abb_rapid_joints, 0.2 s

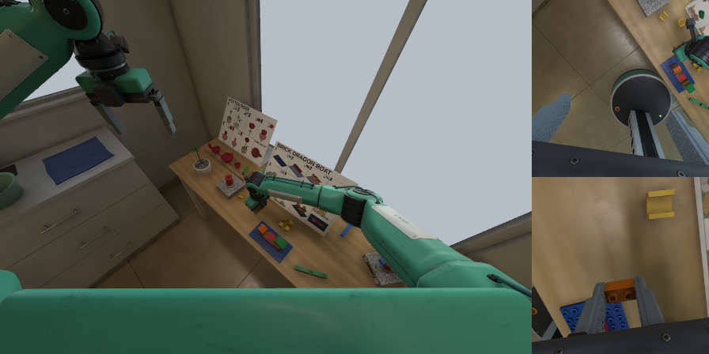R joints 54 7 -86 69 56 -77 22, 565 36 60, 0 -1 -100, 68 -73 0, 31. L joints 94 55 -64 113 104 -115 62, 491 287 578, 0 0 -100, 0 -100 0, 110. Torso joints 791. Base. Camera 133 2 827, 64 0 -77, 0 -100 0
T_ROB_R: MoveAbsJ [53.9,7.2,-86.3,69.1,56.3,-77.0,22.0], vmax, fine, tool0;
T_ROB_R: g_MoveTo 31.1;
T_ROB_L: MoveAbsJ [93.7,55.3,-64.2,113.4,104.4,-115.3,61.9], vmax, fine, tool0;
T_ROB_L: g_MoveTo 110.0;
Set_torso [790.9];
Set_base [0.0,0.0,0.0];

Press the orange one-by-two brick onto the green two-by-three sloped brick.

T_ROB_R: MoveAbsJ [55.2,11.5,-85.5,79.5,56.7,-81.7,25.0], vmax, fine, tool0;
T_ROB_R: g_MoveTo 21.1;
T_ROB_L: MoveAbsJ [93.8,55.3,-64.2,113.5,104.4,-115.3,61.9], vmax, fine, tool0;
Set_base [0.1,0.1,0.0];
